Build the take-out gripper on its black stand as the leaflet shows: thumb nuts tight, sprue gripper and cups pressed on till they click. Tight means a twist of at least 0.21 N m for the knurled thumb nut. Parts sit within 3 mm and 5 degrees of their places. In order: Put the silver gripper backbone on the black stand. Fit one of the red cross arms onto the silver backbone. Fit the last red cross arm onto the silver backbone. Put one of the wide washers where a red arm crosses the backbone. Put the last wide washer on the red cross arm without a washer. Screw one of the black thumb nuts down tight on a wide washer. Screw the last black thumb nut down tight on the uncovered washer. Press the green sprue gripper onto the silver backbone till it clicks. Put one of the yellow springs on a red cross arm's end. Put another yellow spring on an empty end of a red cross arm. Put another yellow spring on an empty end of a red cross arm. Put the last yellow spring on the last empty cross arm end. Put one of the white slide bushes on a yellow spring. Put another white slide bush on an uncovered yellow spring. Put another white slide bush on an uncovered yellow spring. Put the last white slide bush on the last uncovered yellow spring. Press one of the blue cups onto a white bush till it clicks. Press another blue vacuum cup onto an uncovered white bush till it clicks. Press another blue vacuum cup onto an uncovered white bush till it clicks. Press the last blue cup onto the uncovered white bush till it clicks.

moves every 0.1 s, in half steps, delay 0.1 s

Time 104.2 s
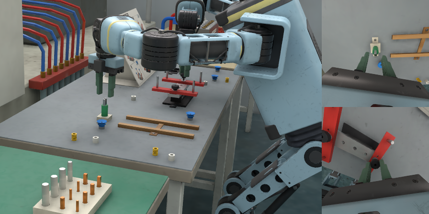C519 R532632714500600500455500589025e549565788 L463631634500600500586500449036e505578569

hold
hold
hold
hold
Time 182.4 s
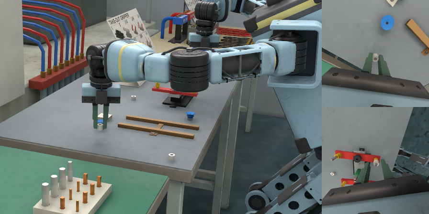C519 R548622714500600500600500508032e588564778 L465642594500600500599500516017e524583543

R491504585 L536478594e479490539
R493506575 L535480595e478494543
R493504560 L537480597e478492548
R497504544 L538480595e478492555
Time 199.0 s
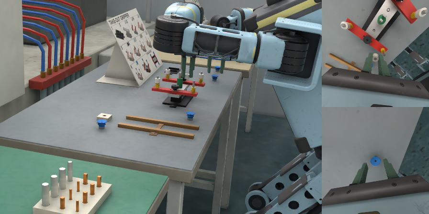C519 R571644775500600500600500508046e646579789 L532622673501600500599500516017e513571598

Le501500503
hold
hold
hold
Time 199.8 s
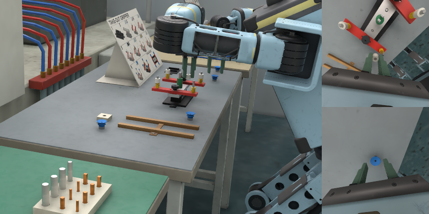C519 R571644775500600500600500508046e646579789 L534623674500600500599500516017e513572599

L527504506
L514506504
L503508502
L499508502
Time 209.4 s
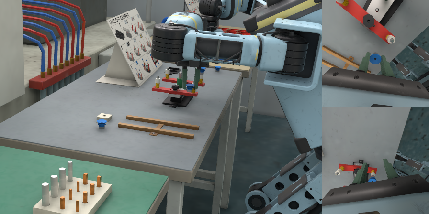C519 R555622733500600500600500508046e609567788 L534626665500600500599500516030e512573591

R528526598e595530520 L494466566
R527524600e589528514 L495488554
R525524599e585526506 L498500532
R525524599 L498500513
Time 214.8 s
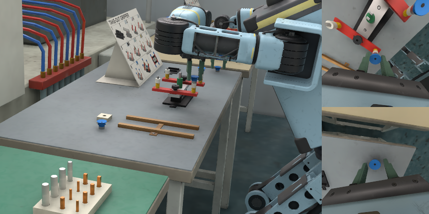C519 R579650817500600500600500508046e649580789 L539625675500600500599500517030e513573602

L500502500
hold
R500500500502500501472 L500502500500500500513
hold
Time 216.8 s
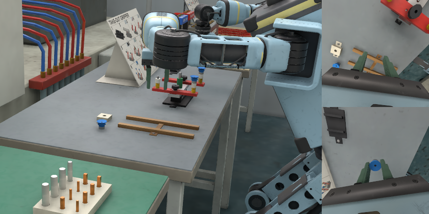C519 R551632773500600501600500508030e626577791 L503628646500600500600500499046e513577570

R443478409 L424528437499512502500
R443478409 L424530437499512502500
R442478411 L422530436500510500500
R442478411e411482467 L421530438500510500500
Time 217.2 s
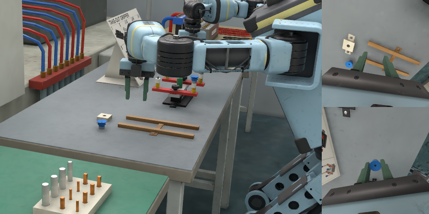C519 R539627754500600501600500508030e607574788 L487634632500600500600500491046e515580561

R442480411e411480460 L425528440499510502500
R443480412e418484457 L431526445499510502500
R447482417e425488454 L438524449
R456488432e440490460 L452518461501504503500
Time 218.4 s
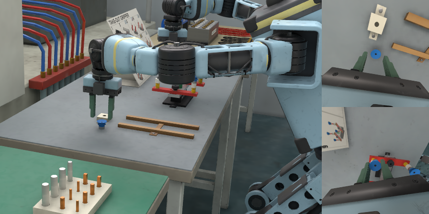C519 R518621723500600500600500508030e577568772 L463643613500600500598500482046e517583558

R495502489
R489502481
R486504478
R488504482
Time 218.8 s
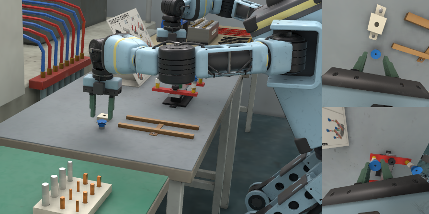C519 R517622720500600500600500508030e575568771 L463643613500600500598500482046e517583558

R494506491
R498508499
R501510503
R501510503
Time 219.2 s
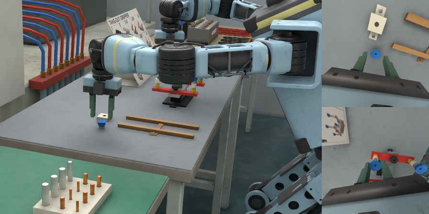C519 R516623719500600500600500508030e573569769 L463643613500600500598500482046e517583558

R501508503
R500504500
hold
hold
hold
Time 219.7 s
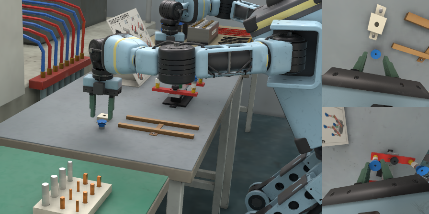C519 R516624719500600500600500508030e574570769 L463643613500600500598500482046e517583558

R500506500
R501512498
R501516498
R504518498
R505520496
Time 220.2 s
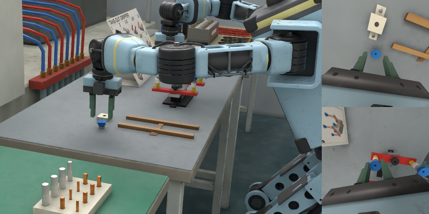C519 R516625719500600500600500508030e574570769 L463643613499600500598501482046e517583558

R508520496
hold
R507516497
R506508499499500497500 L500500500
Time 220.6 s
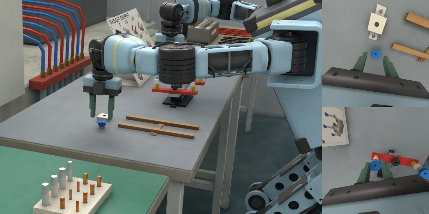C519 R515626719499600500600501508030e574571769 L463643613500600500598500482046e517583558

R504498501
R503494499
R500494500
hold
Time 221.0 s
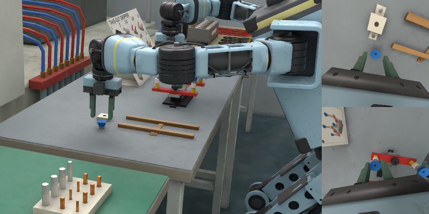C519 R516625719499600500600501508030e574571769 L463643613500600500598500482046e517583558

hold
hold
R499498502 L500514500
R499502502 L502528501
L502530501
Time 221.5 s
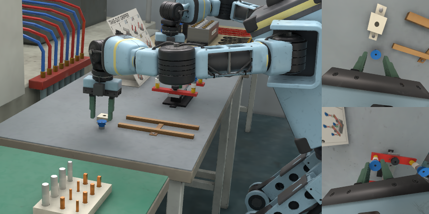C519 R516625719499600500600501508030e574571769 L463645613500600500598500482046e517584558

L500524500
L500516500
L502510501
hold
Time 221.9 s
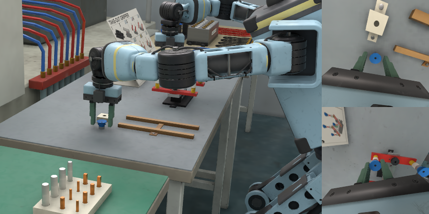C519 R516625719500600500600501508030e574571769 L463650613500600500598500482046e517586558

hold
R500500500500500500513 L498500499500500500472
hold
L500500500
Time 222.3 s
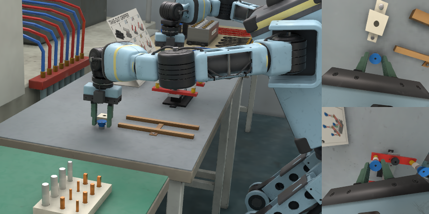C519 R516625719499600500600501508039e574571769 L463650613500600500598500482031e517586558

hold
R502496501 L502496501
R502476501 L502476504
R507456507500500500475 L507454514
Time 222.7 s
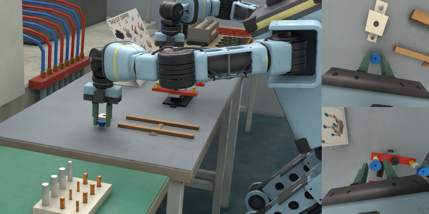C519 R516625719500600500600500508043e574571769 L463649613500600500598500482030e517586558

R531460533 L523448542
R557480559e563488547 L537456570e489476531
R570500575 L547462589e486478543
R572512577 L550466591e486484546
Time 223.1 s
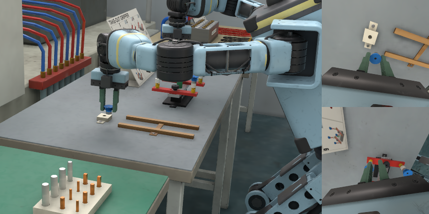C519 R524618727499600500600501508018e581567775 L469639624499600500598501482030e516582561

R569518573 L550472591e487488552
R560514564 L547470592e488486562
R547512548 L547470592e491486561
R531510533 L548472590501500498500e492486567
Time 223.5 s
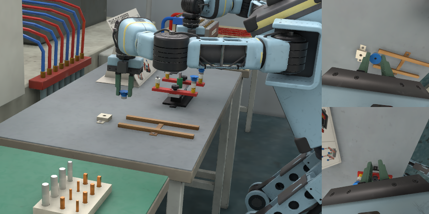C519 R538621742499600500600501508018e600570785 L480632644499600500598501481030e513579573

R515504517 L548472590e496486567
L545468590e499484574
L548472590e502488576
L548472590e507484577
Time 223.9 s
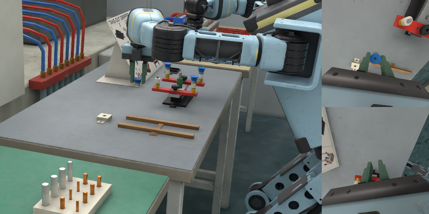C519 R541622745499600500600501508018e606571787 L490626664500600500598500481030e512575588

L547474589e511484582
L544478585e516484578
L537488568
L526498551
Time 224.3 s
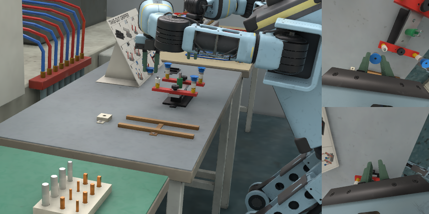C519 R541622745499600500600501508018e605571787 L500621682500600500598500481030e514572605

R501502498 L514506529
L506502513
hold
hold
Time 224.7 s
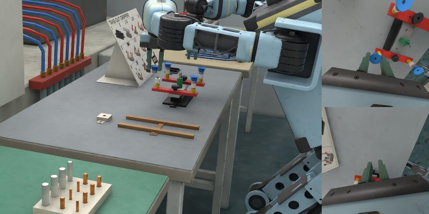C519 R541622745500600500600500508018e605571787 L503621688500600500598500481030e516572612

hold
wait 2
L508502488
L516502479
L517502478
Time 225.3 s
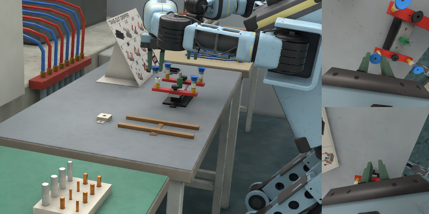C519 R541622745500600500600500508018e606571787 L504622686500600500598500481030e516572611

L514504483
L508506491
L501508498
L499510502
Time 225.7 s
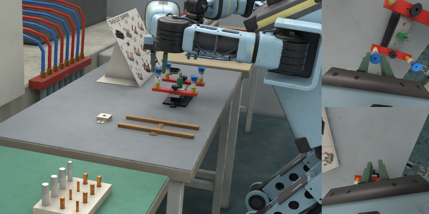C519 R541622745500600500600500508018e606571787 L506622683500600500598500481030e514573607

L501510503
L501508503
L500504500
L500502500
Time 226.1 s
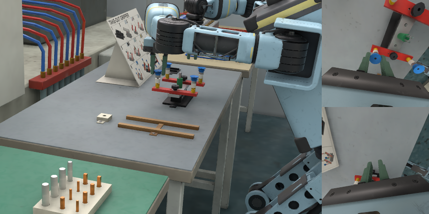C519 R541622745500600500600500508018e606571787 L506624684500600500598500482030e514574607

hold
hold
L501506498
L503512499
L503516499
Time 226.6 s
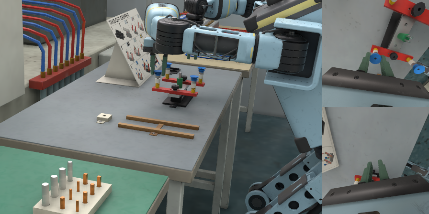C519 R541622745500600500600500508018e606571787 L506625684500600500598500481030e514575607

L504518501
L507522500
L509522501
hold
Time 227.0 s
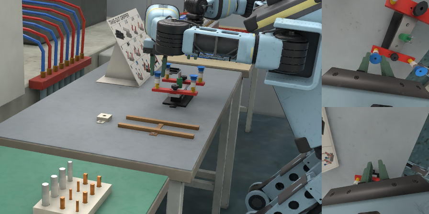C519 R541622745500600500600500508018e605571787 L506626684499600501598501482030e514575607

hold
L507510500
L504502501
L503498499
L502496501
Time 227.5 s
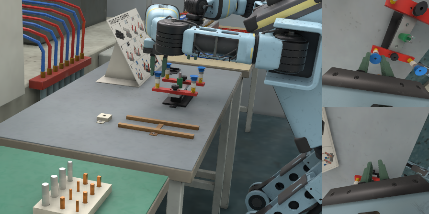C519 R541622745500600500600500508018e606571787 L506626684500600500598500482030e514575607

L502496501500500500500
hold
hold
L500498500
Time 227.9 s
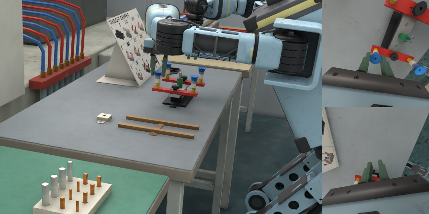C519 R541622745500600500600500508018e606571787 L506625684499600500598501482030e514575607

L500502500501500498514
hold
hold
hold
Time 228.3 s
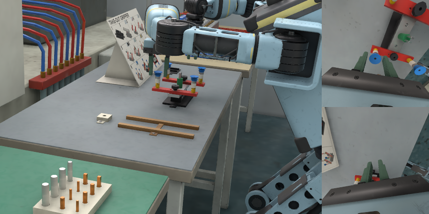C519 R541622745500600500600500508018e606571787 L506625684500600500598500481044e514575607

L500496500
L501474498
L502452489e499470494
L512450457e493466457
L522462421
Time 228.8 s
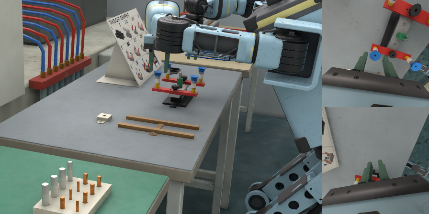C519 R541622745500600500600500508018e606571787 L507620683500600500598500481044e514572606

L527474398
L531488393
L532492391
L533492390e509496393
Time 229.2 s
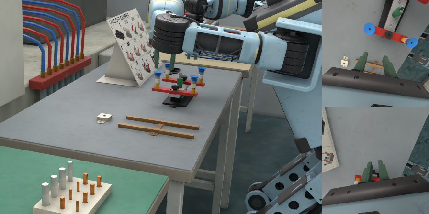C519 R541622745500600500600500508018e606571787 L512614663499600501598501482044e512569587

L532490391
L533490390
L532492391
L531492393
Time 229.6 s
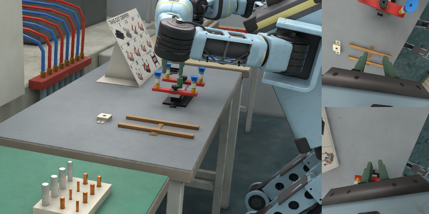C519 R541622745499600500600501508018e606571787 L519612637499600501598501482044e517570558

L527492398
L526494407e549500412
L521496430e543496432
L515496452499500497500
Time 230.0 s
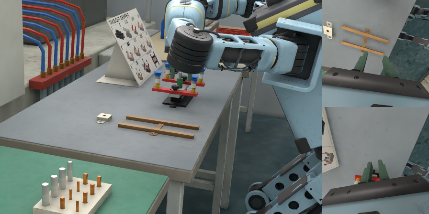C519 R541622745499600500600501508018e606571787 L524610618499600501598501482044e525570542

L507498476
L503500492498500499500
hold
hold
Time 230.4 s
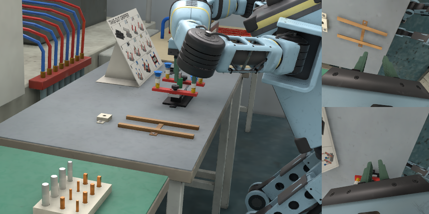C519 R541622745500600500600500508018e606571787 L526610611500600500598500482044e529570536

hold
R500500500500500500528
hold
hold
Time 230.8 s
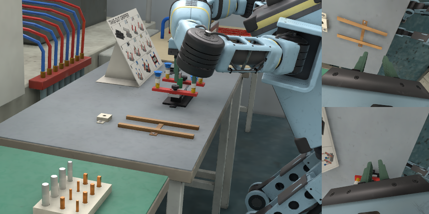C519 R541622745500600500600500508025e606571787 L526610611500600500598500481044e529570536

hold
hold
hold
hold
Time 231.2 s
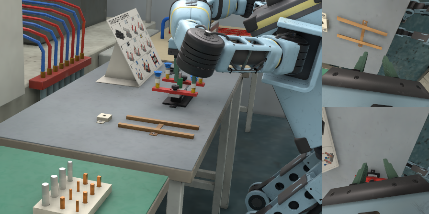C519 R541622745500600500600500508046e606571787 L526610611500600500598500482044e529570536

hold
hold
hold
hold
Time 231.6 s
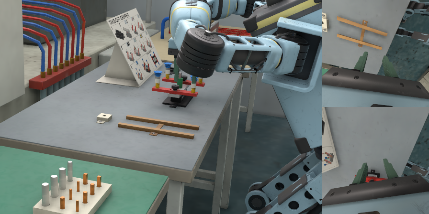C519 R541622745500600500600500508046e606571787 L526610612500600500598500481044e529570536

hold
hold
hold
hold
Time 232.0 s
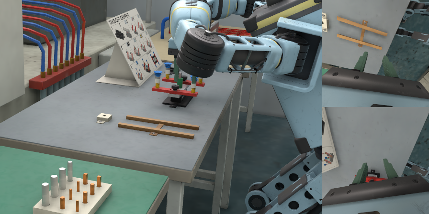C519 R541622745500600500600500508046e606571787 L526610612500600500598500481044e529570536

done
